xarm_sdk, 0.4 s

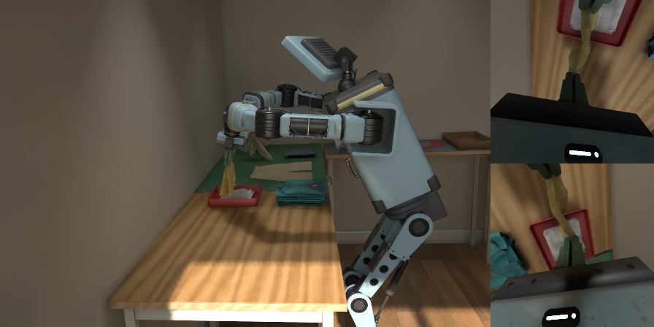R 593 -135 1001, 26 11 -96, 97 -3 25, 3. L 592 -26 1000, 23 -9 -97, -97 2 -23, 3. Base. Camera 263 1879 1430, 13 -97 -22, -99 -12 -6
right.set_servo_cartesian([592.9, -135.3, 1001.1, 165.2, -6.4, 90.2])
right.set_gripper_position(23)
left.set_servo_cartesian([592.3, -26.1, 999.9, -166.6, -4.9, -92.1])
left.set_gripper_position(20)
base.move(0.0, 0.0, 0.0)

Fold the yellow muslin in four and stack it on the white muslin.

right.set_servo_cartesian([592.9, -134.8, 1001.2, 165.2, -6.4, 90.1])
right.set_gripper_position(17)
left.set_servo_cartesian([592.3, -25.6, 999.9, -166.6, -5.0, -92.1])
base.move(0.0, -36.8, 0.0)
